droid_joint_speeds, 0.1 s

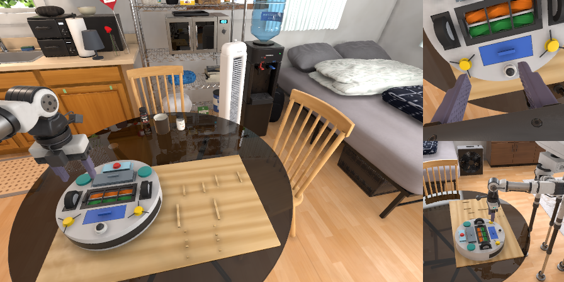R joints -69 111 88 95 70 89 -15, 735 170 245, 2 0 -100, -20 -98 0, 60. Torso joints 590. Base. Camera 250 -32 655, 73 -30 -61, -37 -93 0

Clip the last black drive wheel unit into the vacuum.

[-0.05, -0.16, -0.27, 0.20, 0.13, 0.20, -0.22, 0.45, -0.001, 0.000, 0.000, 0.00]
